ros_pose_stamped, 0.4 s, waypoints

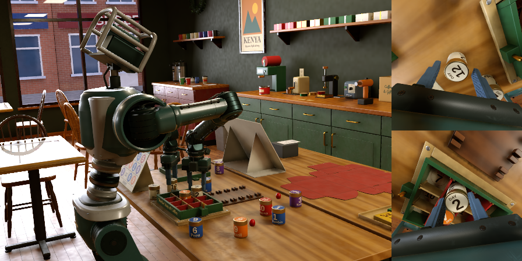R 353 58 76, -1 1 -100, 71 -70 -1, 46. L 329 266 59, -1 0 -100, -69 -72 0, 66. Base. Camera -386 -1510 621, 42 89 -18, 90 -44 -4
right_pose: {position: {x: 0.3529, y: 0.0583, z: 0.0756}, orientation: {x: -0.922, y: -0.387, z: 0.005, w: 0.006}}
right_gripper: {position: 0.0458}
left_pose: {position: {x: 0.3285, y: 0.2661, z: 0.0585}, orientation: {x: -0.928, y: 0.374, z: 0.004, w: 0.000}}
left_gripper: {position: 0.0658}
base: {forward: 0.0000, left: 0.0000, turn_left: 0.000}

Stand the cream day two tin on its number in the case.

right_pose: {position: {x: 0.3530, y: 0.0584, z: 0.0620}, orientation: {x: -0.922, y: -0.387, z: 0.003, w: 0.006}}
right_gripper: {position: 0.0419}
left_pose: {position: {x: 0.3284, y: 0.2662, z: 0.0575}, orientation: {x: -0.928, y: 0.374, z: 0.003, w: 0.000}}
base: {forward: -0.0002, left: 0.0000, turn_left: 0.000}
